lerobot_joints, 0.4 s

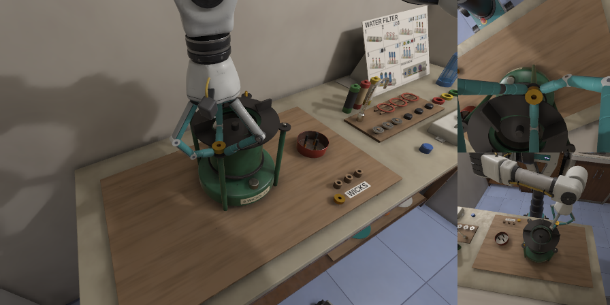R joints 110 5 -95 81 -75 89 -136, 480 145 1001, 0 0 -100, 86 51 0, 23, tips 0 -18 168, 16 8 168, -15 10 167. Torso joints 303. Camera 182 271 1322, 65 -32 -69, -48 -88 -5
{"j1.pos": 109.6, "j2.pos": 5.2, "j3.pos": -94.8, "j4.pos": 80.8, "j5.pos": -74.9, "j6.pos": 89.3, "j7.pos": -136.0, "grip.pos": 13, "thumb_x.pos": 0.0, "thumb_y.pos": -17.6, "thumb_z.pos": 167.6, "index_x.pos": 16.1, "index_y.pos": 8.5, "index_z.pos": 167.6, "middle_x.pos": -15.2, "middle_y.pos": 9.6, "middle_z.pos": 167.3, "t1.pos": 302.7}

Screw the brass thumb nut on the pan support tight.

{"j1.pos": 112.3, "j2.pos": 5.0, "j3.pos": -99.0, "j4.pos": 80.7, "j5.pos": -71.1, "j6.pos": 86.1, "j7.pos": -87.5, "grip.pos": 3, "thumb_x.pos": 0.0, "thumb_y.pos": -4.0, "thumb_z.pos": 158.7, "index_x.pos": -1.5, "index_y.pos": -0.4, "index_z.pos": 156.5, "middle_x.pos": -0.1, "middle_y.pos": -1.0, "middle_z.pos": 157.3, "t1.pos": 304.5}
